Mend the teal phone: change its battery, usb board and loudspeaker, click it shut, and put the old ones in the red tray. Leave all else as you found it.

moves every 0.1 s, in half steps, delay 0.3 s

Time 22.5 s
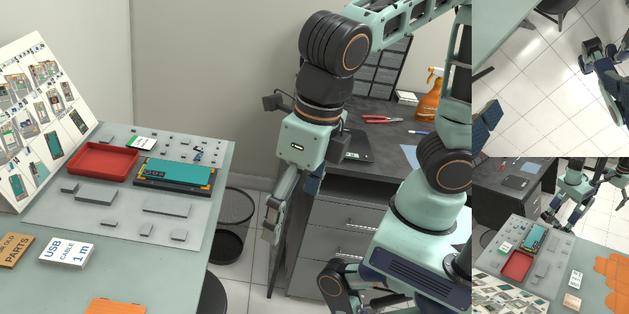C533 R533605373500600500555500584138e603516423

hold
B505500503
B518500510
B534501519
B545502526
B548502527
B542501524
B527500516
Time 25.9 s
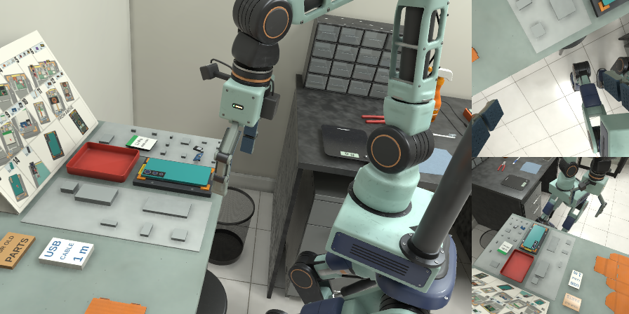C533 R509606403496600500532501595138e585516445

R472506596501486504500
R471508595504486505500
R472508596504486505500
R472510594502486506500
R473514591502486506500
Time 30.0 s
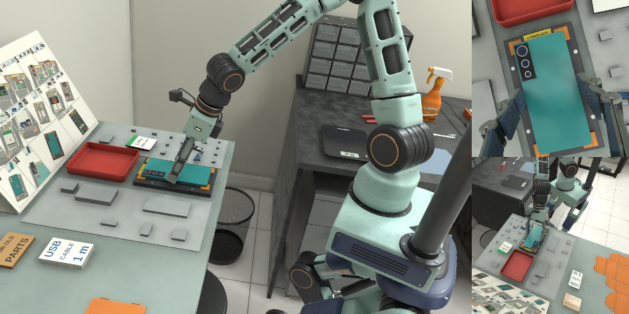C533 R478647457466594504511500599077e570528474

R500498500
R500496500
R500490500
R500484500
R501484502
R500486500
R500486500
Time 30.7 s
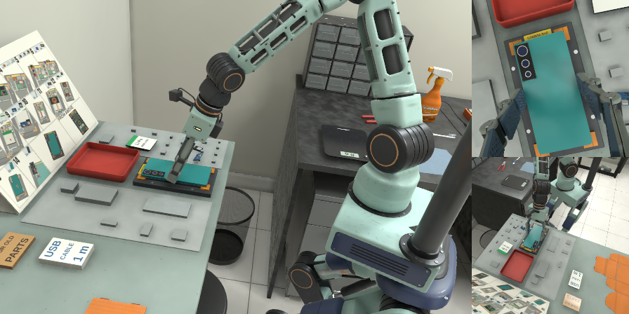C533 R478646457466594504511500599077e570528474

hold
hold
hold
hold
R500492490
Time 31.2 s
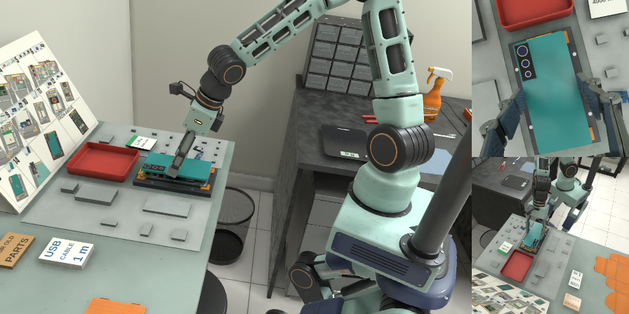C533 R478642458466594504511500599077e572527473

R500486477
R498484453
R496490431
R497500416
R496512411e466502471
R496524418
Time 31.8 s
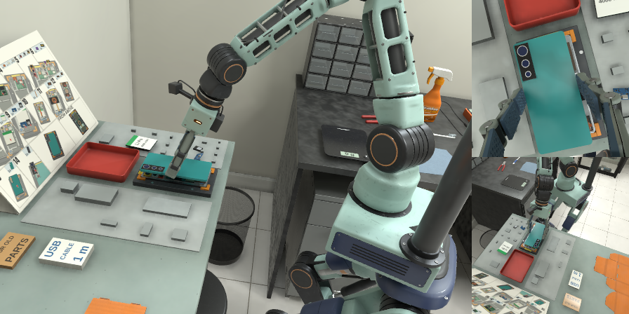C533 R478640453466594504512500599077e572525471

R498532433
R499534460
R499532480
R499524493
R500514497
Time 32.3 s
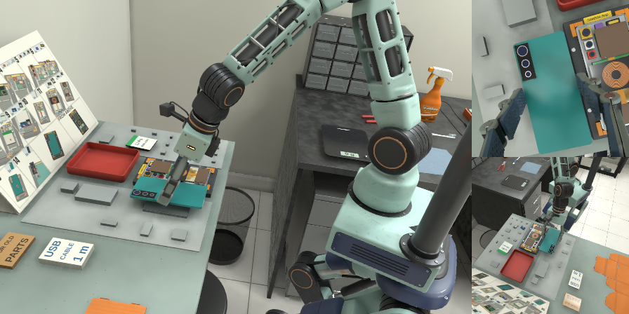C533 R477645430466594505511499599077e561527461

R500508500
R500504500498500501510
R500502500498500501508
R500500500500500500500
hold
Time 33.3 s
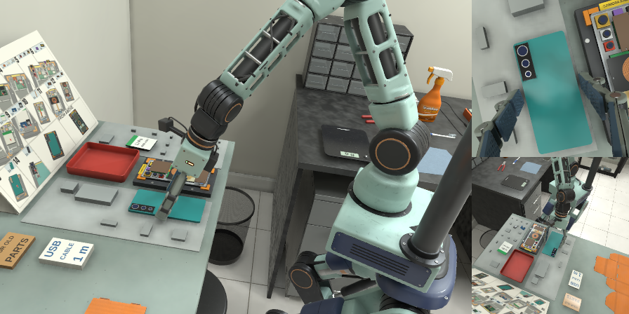C533 R477650428466594504511500599085e559528460

R502468524
R503468549
R505474573e537494534
R506484585e535500541
R506496585
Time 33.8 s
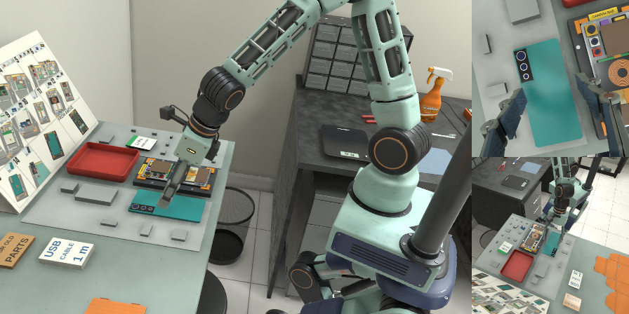C533 R477642434466594504511500599076e566525462

R506504575
R505510560
R503514539
R501514520
R501508507
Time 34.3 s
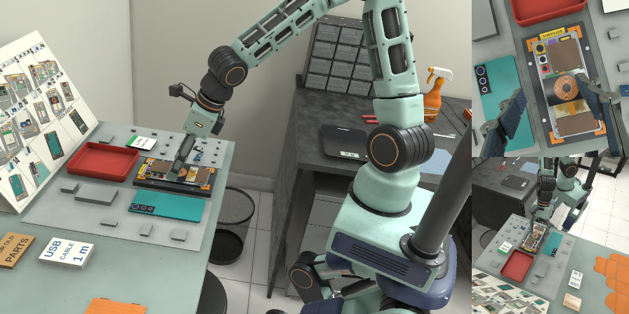C533 R479641453466594503511501599076e572525471

hold
R501500502
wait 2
R500506500
R500512500
R500514500500500497500
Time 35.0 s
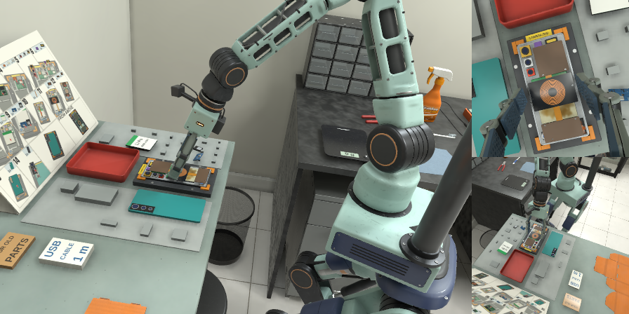C533 R479643457466594504511500599076e573526473

R500510500
R500506500
R500504500
hold
hold
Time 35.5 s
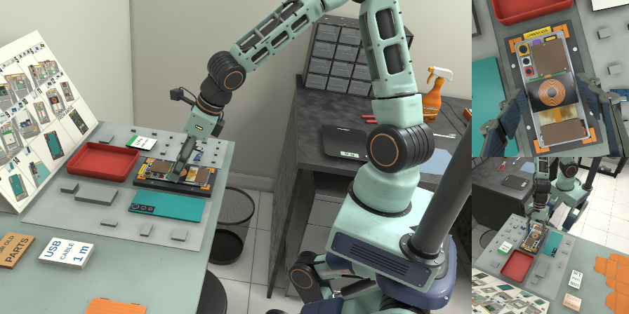C533 R479646458467594504511500599076e571527473

R500498500501500502488
hold
hold
hold
hold
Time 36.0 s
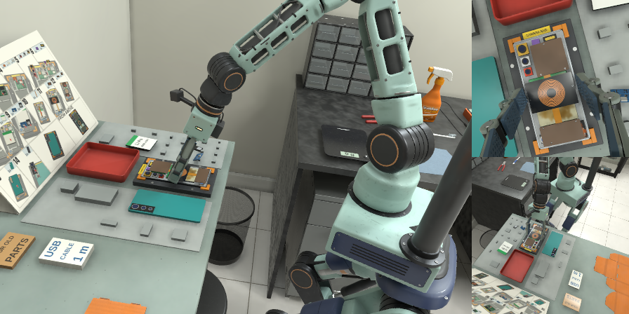C533 R479646457466594504511500599070e571527473

R500498500500500500493
R500494500
R500490500500500500504
R500488500
R500484500
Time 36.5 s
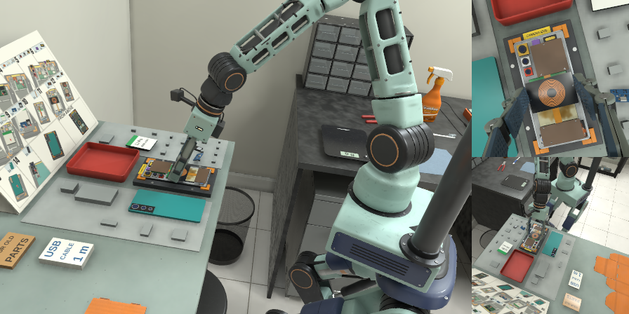C533 R479646457466594504511500599069e571527473

R500484500
R500488500
hold
hold
hold
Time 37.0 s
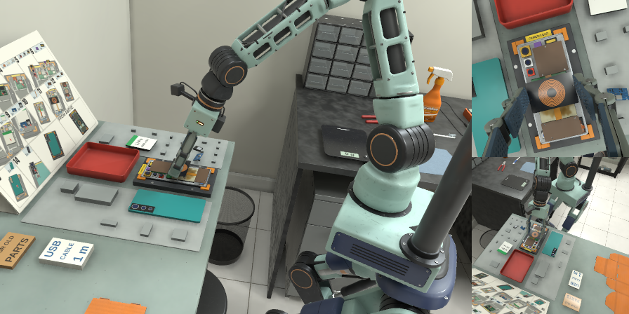C533 R479642457466594504512500599069e573526472

R492492496
R481484489
R461480477e475514507
R443482466
R426488459
R419494452
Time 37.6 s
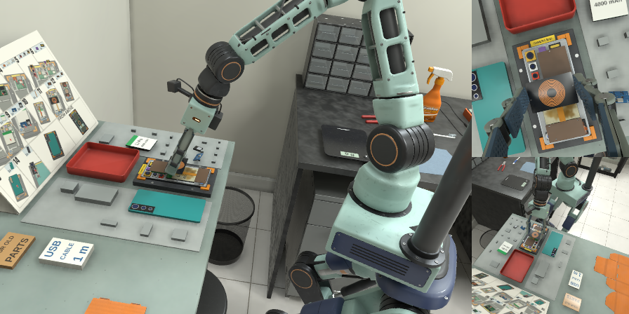C533 R475639455466594504512500599069e570527473

R416500452
R416504452
R417510454
R420514454500500503500e428552480
R426522459
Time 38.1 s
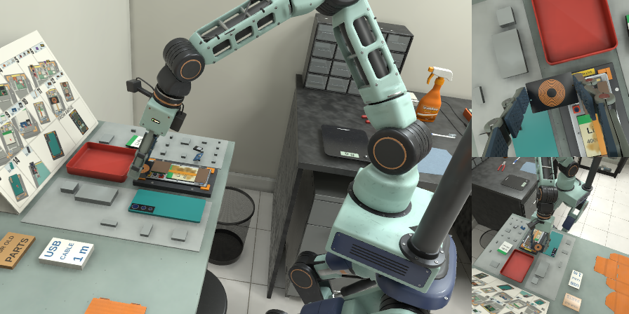C533 R455638444467594505512499599069e555535471

R441528468
R459530477
R478530489
R492522496
R497516500
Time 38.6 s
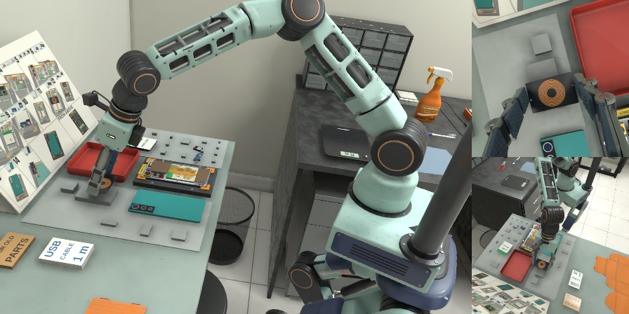C533 R436644434467594505512499599069e537548466

R500508500
R500504500499500498510
R500502500499500498506
hold
hold
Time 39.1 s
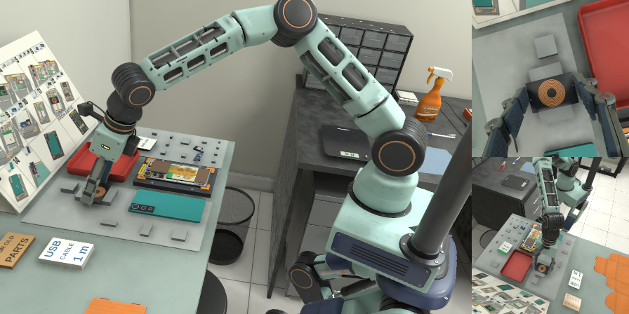C533 R435648433466594504511499599069e533551464

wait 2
R500492500
R501484502500500500478
R512472508499500496500
R524466517498500488500
R541468532498500478500
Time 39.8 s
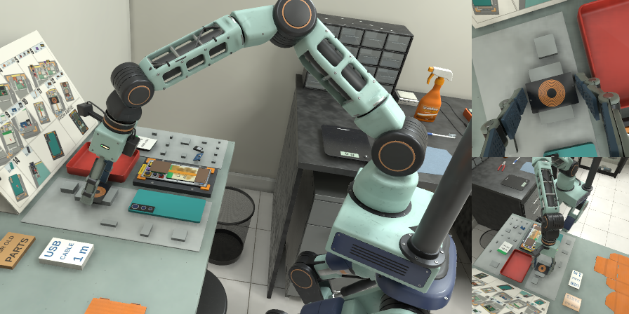C533 R435647433467594504511500599075e533551464

R556474542496500470500
R565480550495500465500e505510529
R570486552496500463500e500516528
R570496552497500461500e495518522
R568500550497500461500e491522517
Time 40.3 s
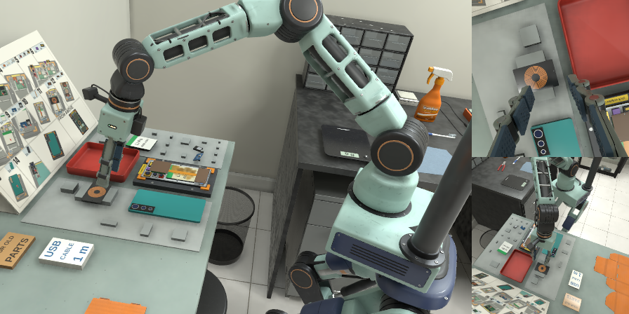C533 R443640439480598502512500599053e536549468

R570506552496500463500
R567512552497500464500
R558514544498500468500
R547518534497500474500
R533520525498500481500
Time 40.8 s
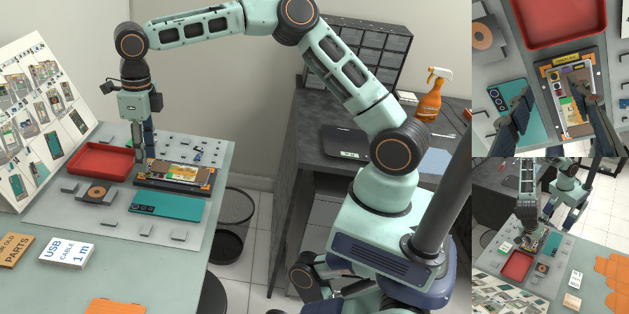C533 R464639454517599498512500599053e536555475

R518520513498500488500
R508512504501500494500
hold
R500500500
hold
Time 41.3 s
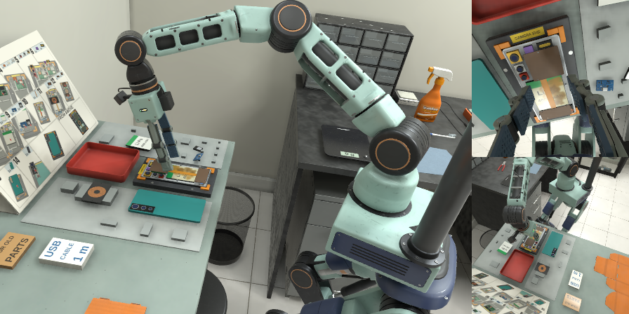C533 R473643461534594495512501599053e534559478

R500502500
R500508500
R498512501
R497512500
R499510498
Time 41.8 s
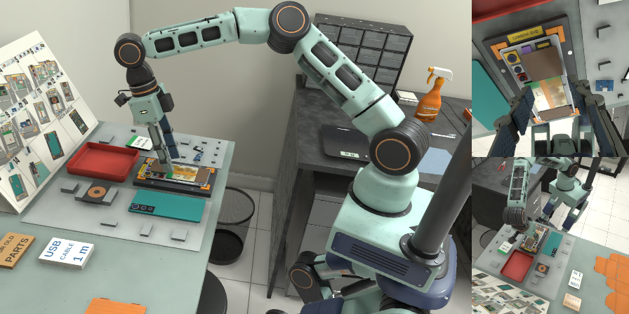C533 R473644461534594496512500599053e534559478

R500508500
hold
hold
R500500500502500499483
hold
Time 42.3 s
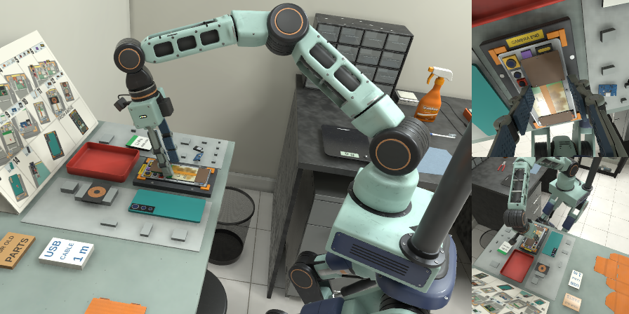C533 R473646461534594496512500599053e533560478

hold
hold
hold
R500498500
R500496500
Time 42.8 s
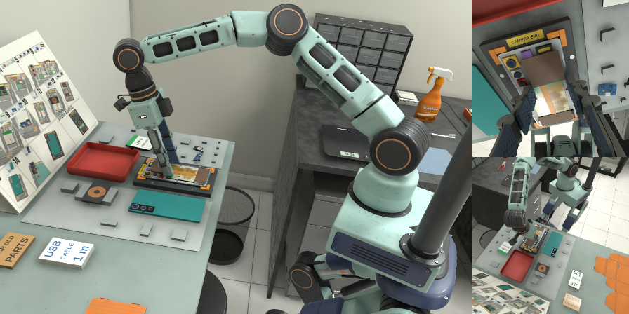C533 R473646461535594496512500599047e533560477

R500490500
R500486500
R500484500
R500484500
R500490500
hold
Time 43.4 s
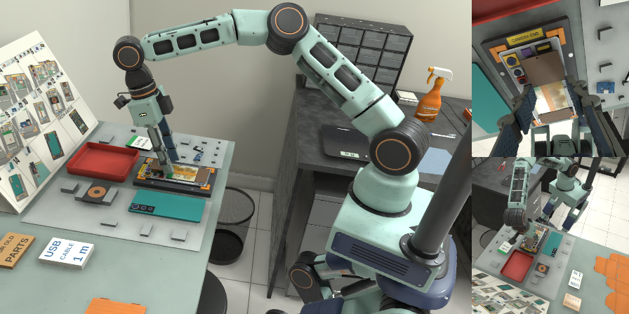C533 R473644461535594497512499599046e534559477

hold
R504490489e505496503
R508482475
R517480451
R524482424
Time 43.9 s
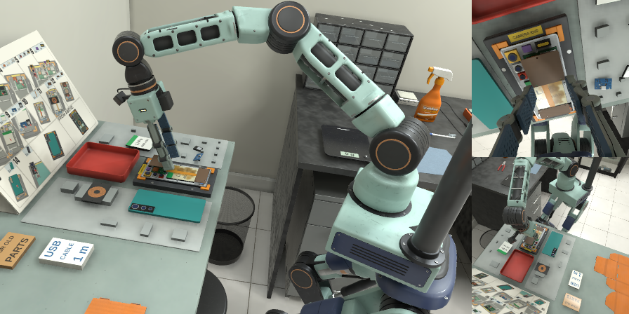C533 R473642461535594496512499599046e534559477

R530488409
R531492401
R533500400e503482475
R534504399e500488474
R532510403e495492471
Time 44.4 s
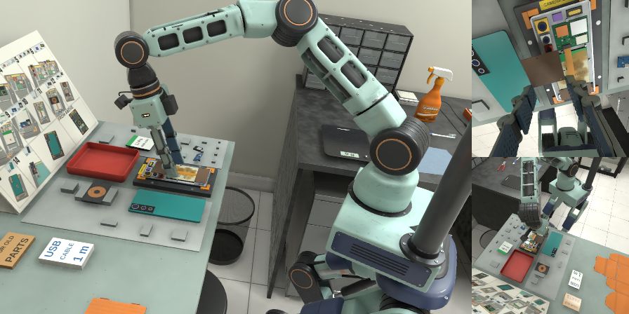C533 R479638443534594497512499599046e536551471

R531516401e492494468
R529526411e488500469
R525532426e487506474
R517536448e488510484
R509534473e489512493
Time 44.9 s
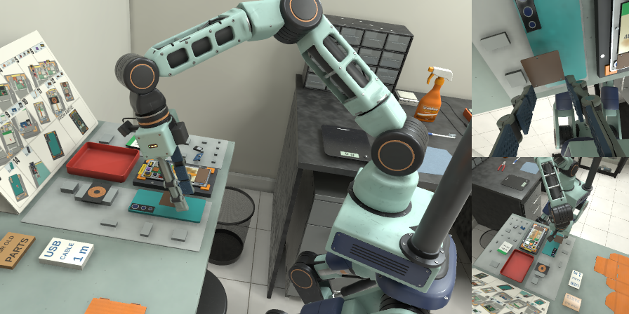C533 R487640416535594497512499599046e534549462

R503526490
R500516497
R500508500
R500504500498500501510
R500502500498500501507
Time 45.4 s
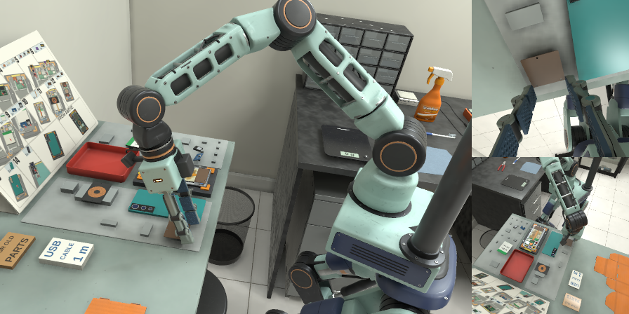C533 R491649406535594497512499599046e531552459

R500500500500500500500
hold
hold
hold
R500492500
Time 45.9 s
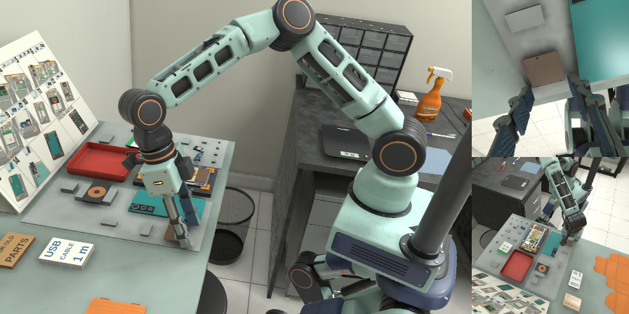C533 R491649406534594496512500599054e531552460

R500484503500500500511
R500472513501500504500
R500466528502500512500
R500464554502500522500
R499470575504500530500e581434540
R500476587505500535500
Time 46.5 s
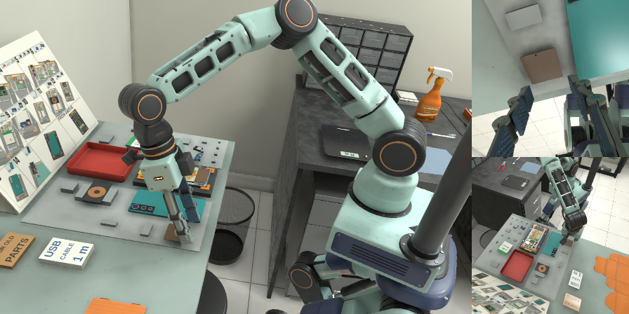C533 R490645408532595496512500599064e535547461

R500484590505500535500
R498492591505500535500
R498498591505500535500
R500502590505500535500e592460503
R500506587505500535500
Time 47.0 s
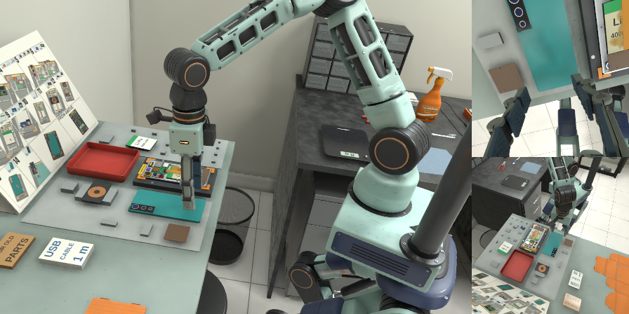C533 R490638429503600500512500599065e561530469

R498512578504500530500
R499516562504500525500
R498520542502500516500
R500518523502500509500
R500510510
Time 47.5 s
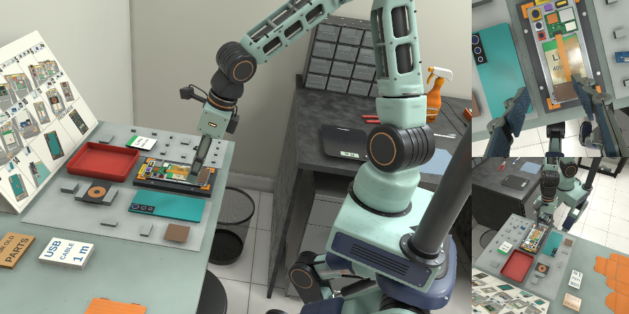C533 R490640450474597503512500599065e578523468

hold
R500500500500500500500
hold
R500502500
R500506500
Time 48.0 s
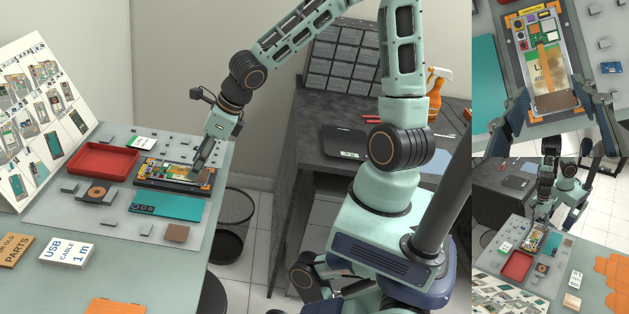C533 R490643456466594504512500599065e581521467

R502512499
R502512499
R500510500
R498506501
R500504500
hold
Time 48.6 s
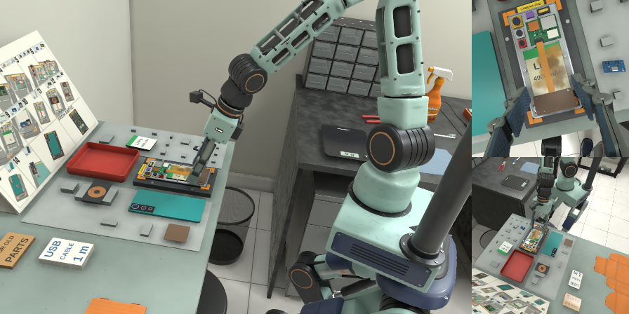C533 R490646456466594504512500599065e579522468

hold
R500500500500500500483
hold
hold
hold
hold
